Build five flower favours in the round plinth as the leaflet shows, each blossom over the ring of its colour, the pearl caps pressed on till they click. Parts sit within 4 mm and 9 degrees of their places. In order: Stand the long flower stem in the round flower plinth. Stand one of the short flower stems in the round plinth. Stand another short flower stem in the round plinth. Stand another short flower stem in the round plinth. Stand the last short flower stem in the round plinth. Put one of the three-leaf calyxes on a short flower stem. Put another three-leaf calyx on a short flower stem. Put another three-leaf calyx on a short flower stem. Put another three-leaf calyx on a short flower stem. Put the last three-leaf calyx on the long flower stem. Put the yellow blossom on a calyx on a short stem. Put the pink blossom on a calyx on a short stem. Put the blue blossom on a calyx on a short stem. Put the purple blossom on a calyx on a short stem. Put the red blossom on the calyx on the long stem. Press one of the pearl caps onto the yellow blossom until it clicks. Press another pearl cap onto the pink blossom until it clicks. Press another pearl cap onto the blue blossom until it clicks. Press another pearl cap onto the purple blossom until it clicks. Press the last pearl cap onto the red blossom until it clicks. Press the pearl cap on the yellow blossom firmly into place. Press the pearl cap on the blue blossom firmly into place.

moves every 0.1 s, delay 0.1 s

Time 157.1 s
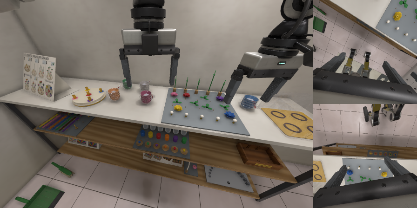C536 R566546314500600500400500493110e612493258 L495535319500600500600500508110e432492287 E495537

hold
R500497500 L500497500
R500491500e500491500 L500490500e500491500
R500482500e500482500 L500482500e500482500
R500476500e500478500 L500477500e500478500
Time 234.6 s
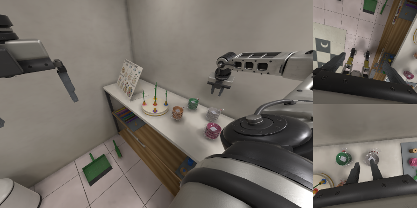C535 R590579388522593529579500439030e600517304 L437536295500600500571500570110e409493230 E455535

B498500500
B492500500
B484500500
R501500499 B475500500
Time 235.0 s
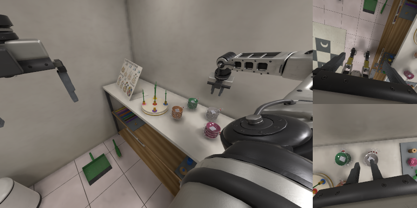C535 R590579388523593529579500439030e600517304 L437537295500600500571500570110e410493229 E455535

B467500501
B459500501
B453500501
B447500500
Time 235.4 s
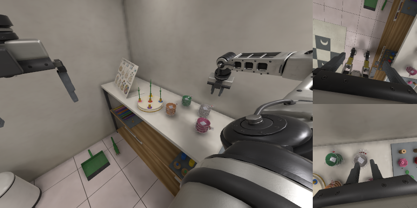C535 R590579388523593529579500439030e600517304 L437536295500600500571500570110e410493229 E455535

B442500500
B438500501
B435500501
B433500501
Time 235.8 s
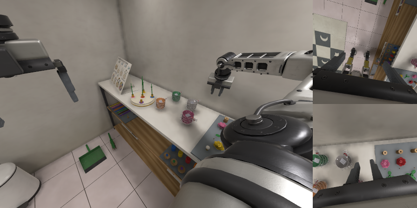C535 R590579388523593529579500439030e600517304 L437536295500600500571500570110e410493230 E455535

B431500501
B431500501
B432500501
B434500501
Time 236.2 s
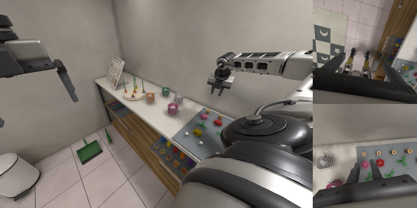C535 R590579388522593529579500439030e600517304 L437536295500600500571500570110e409493230 E455535

B437500500
B441500500
B446500501
B452500501
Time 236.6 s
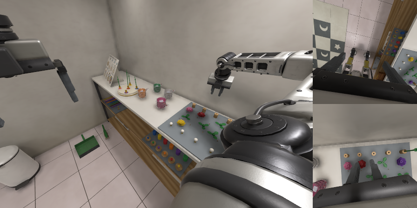C535 R590579388522593529579500439030e600517304 L437536295500600500571500570110e409493230 E455535

B458500501
B465500500
B472500500
B481500500
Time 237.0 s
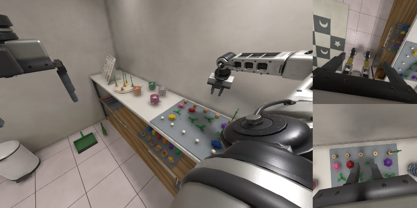C535 R590579388522593529579500439030e600517304 L437536295500600500571500570110e409493230 E455535

B489500500
hold
hold
hold
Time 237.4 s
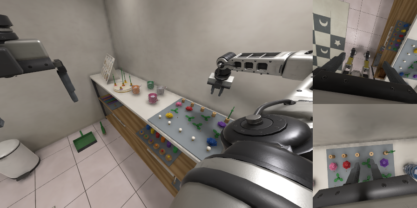C535 R590579388522593529579500439030e600517304 L437536295500600500571500570110e410493229 E455535

hold
hold
R510499495500503500500
R521498489500506500500
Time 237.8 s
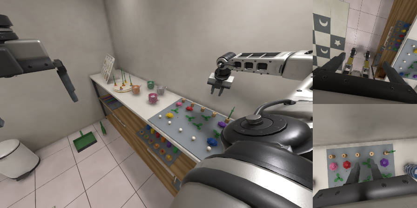C535 R592579387523593529578500438030e600517303 L437536295500600500571500570110e410493229 E455535

R533498484500509500500
R540499480500511500500
R542501480501511500500
R538504481500510500500
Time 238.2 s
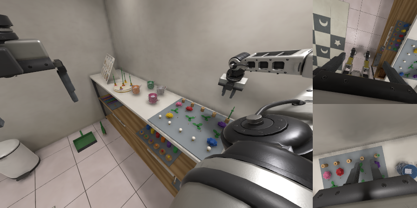C535 R608579379527593526568500427030e603513295 L437536295500600500571500570110e409493230 E455535

R528511486500508500500e504501490
R517516492500505499500e503505496
R507514496
R502510499
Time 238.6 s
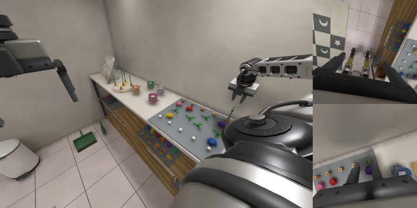C535 R616584375530593523562500421030e604514293 L437536295500600500571500570110e409493229 E455535

R500507500
R500505500
R500503500
hold
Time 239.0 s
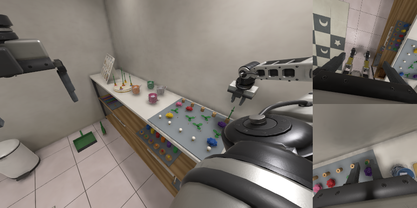C535 R616586375530593523562500421030e604514293 L437536295500600500571500570110e409493230 E455535

R500501500
hold
hold
hold
R500506500500497501500
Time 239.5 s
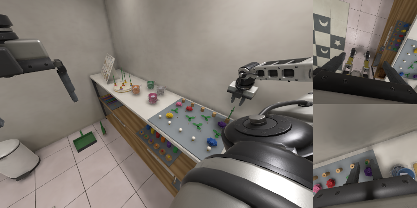C535 R616587375530593523562500421030e604514293 L437536295500600500571500570110e410493230 E455535

R501513499500494501500
R501517500500494500500
R500518500500496500500
R500517500
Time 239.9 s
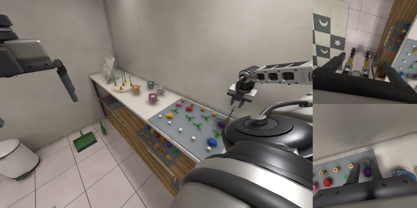C535 R617592375528593525567500426030e604516294 L437536295500600500571500570110e409493230 E455535

R500515500
R500509500
R500504500
R500501500
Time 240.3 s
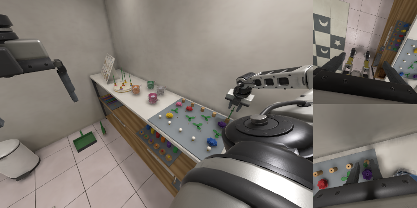C535 R617598375527593525568500426030e604517295 L437536295500600500571500570110e409493229 E455535

hold
R500500500500500500470
hold
hold
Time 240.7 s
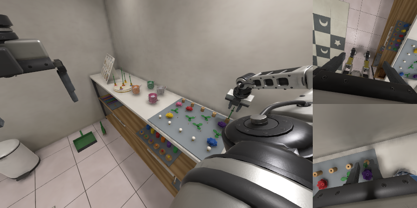C535 R617598375527593525568500426013e604517295 L437536295500600500571500570110e410493230 E455535

hold
R500499500
R500490500
R499478500
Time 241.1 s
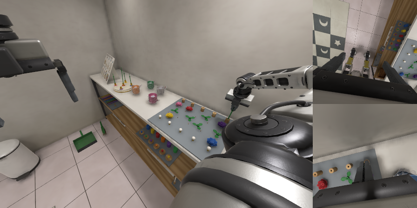C535 R617596375527593525568500427002e604516295 L437536295500600500571500570110e409493229 E455535

R495467501500499500500e502494490
R488462503500498500500
R473469507500495500500
R458482511500493500500
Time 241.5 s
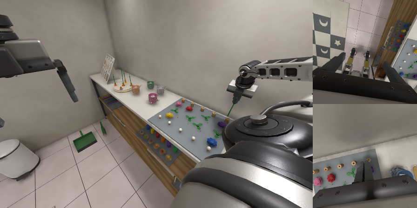C535 R610582376526593527571500429002e604513292 L437536295500600500571500570110e409493230 E455535

R451490514500492500500
R450493515500492500500
R449494514500492500500e493509521
R449495514500492500500e493513522
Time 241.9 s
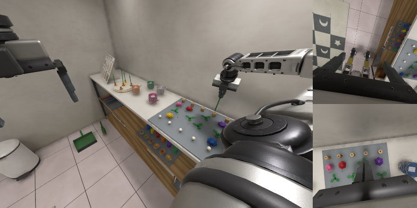C535 R588578383523593530579500438002e601514300 L437536295500600500571500570110e410493230 E455535

R450496514500492500500
R450496514500492500500
R449496514500491500500
R449496514500491501500
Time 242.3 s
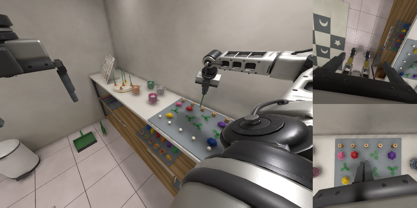C535 R566576389519593532586500449002e596521312 L437536295500600500571500570110e410493230 E455535

R450496514500492501500
R450495514500492500500
R449495514500492500500
R449495514501492500500
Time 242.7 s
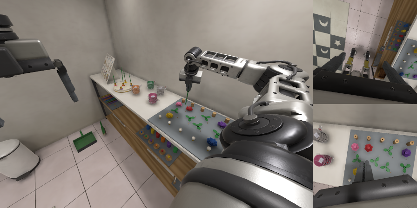C535 R543574395515593534592500460002e585535325 L437536295500600500571500570110e410493230 E455535

R449496513501492500500
R449496513500492500500e457521524
R449495514500491500500e456512521
R450495514501491500500
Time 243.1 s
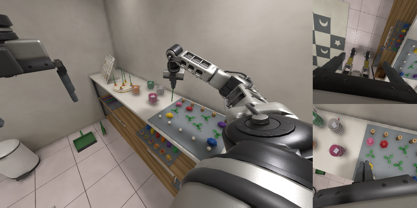C535 R521572401510593535596500472002e566545337 L437536295500600500571500570110e410493229 E455535

R450495513501492500500
R450495513501492500500
R452496513501492500500
R456497512500493500500
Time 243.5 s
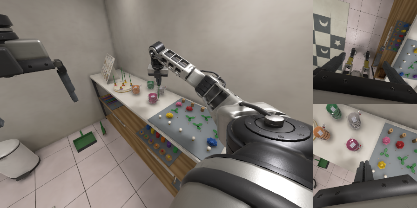C535 R499570407506593537599500484002e546545342 L437536295500600500571500570110e410493230 E455535

R465497509500494500500
R476497506501496500500
R488499504
hold
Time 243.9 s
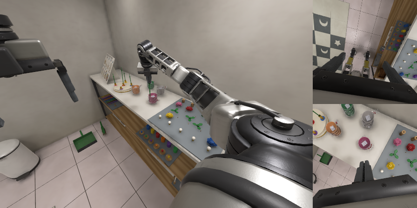C535 R488568410504593537600500490002e534543343 L437536295500600500571500570110e410493230 E455535

hold
R501500500
B501500500
B505500500
B514500500
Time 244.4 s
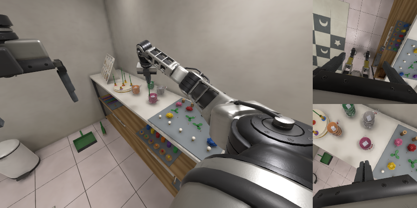C535 R488568410504593537600500490002e534543343 L437536295500600500571500570110e409493230 E455535

B524500500
B533500500
B541500500
B549500500
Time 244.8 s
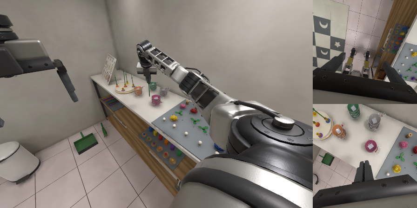C535 R488568410504593537600500490002e534543343 L437536295500600500571500570110e409493230 E455535

B555500500
B560500500
B564500500
B566500500
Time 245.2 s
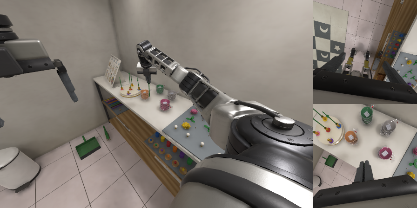C535 R488568410504593537600500490002e534543343 L437536295500600500571500570110e409493230 E455535

B567500500
B566500500
B564500500
B561500499
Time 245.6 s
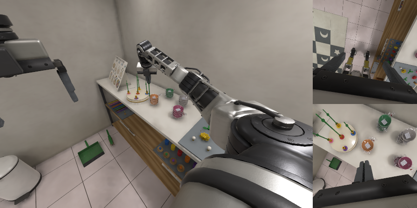C535 R488569410504593537600500490002e535543343 L437536295500600500571500570110e410493229 E455535

B557500499
B551500500
B543500500
B535500500
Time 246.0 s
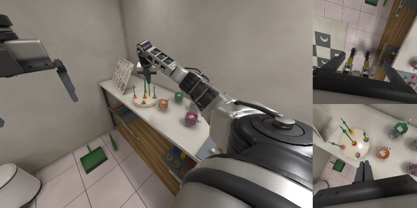C535 R488569410504593537600500490002e535543343 L437536295500600500571500570110e410493229 E455535

B527500500
B517500500
B508500500
hold
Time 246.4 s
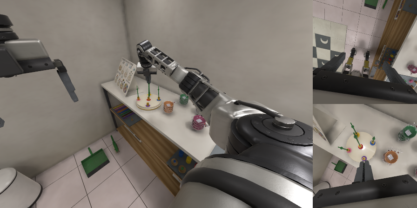C535 R488569410504593537600500490002e535543343 L437536295500600500571500570110e410493229 E455535

hold
hold
hold
R499509500500497500500
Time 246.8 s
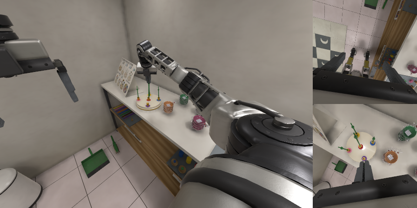C535 R488569410504593537600500490002e535543343 L437536295500600500571500570110e410493230 E455535

R498518500500495500500
R498522501500495500500
R499521501500496500500
R499517500
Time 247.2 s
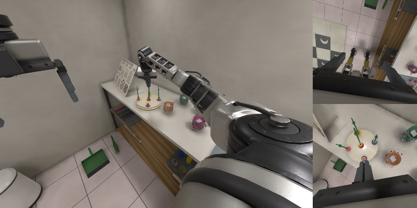C535 R487577410501593538600500497002e537547342 L437536295500600500571500570110e410493230 E455535

R500511500
R500507500
R500505500
R500503500
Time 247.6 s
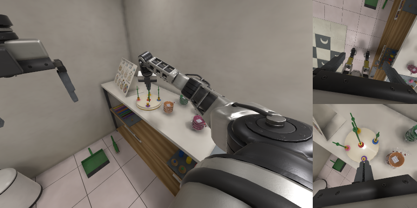C535 R487581410501593538600500498002e537549342 L437536295500600500571500570110e410493230 E455535

hold
hold
R500500500
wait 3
R495500505
R491502510
